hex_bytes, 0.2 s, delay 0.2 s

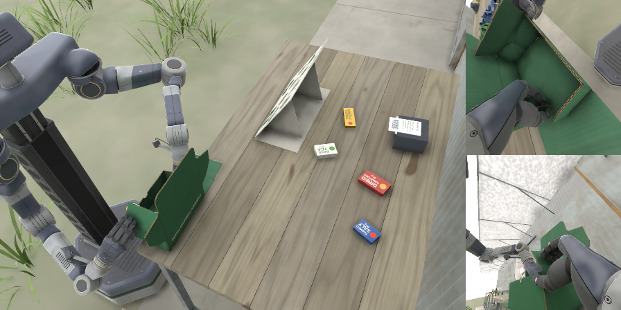R -444 1010 595, 44 -4 90, 44 -86 -25, 39, tips 16 20 125, 21 72 126, 4 75 126, -12 78 122, -28 71 110. L -257 1075 758, 26 95 17, 35 -26 90, 19, tips 18 -43 123, 19 -55 122, 2 -98 123, -12 -107 122, -28 -105 102. Base. Camera 1922, -7 76 64, 100 9 0

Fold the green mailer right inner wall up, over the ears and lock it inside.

7F780280885B8047CA4C68008008008008008007F48297FD8008008008078287FC800800800800800800F59800800800800800800800800800800800800800800800800800800
